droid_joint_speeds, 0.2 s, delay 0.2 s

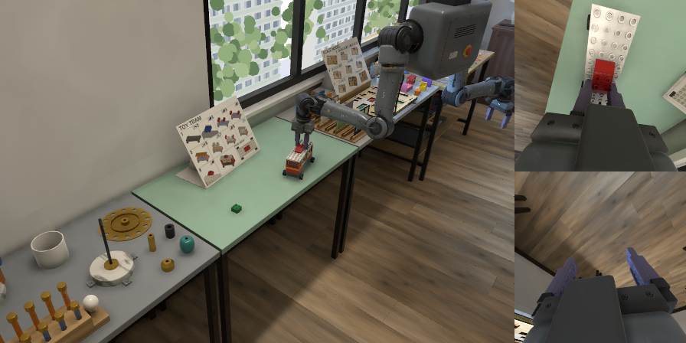R joints -3 -3 96 98 32 -96 -23, -55 -603 77, 0 0 -100, -97 26 0, 94. L joints -14 9 20 110 55 -106 49, 284 469 124, 0 0 -100, 86 51 0, 31. Torso joints 561. Base. Camera -995 1612 1080, 69 -48 -54, -57 -82 0

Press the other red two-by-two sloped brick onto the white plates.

[0.00, 0.00, 0.00, 0.00, 0.00, 0.00, 0.00, 0.00, 0.00, 0.00, 0.00, 0.00, 0.00, 0.00, 0.00, 0.55, 0.001, 0.000, 0.000, 0.00]
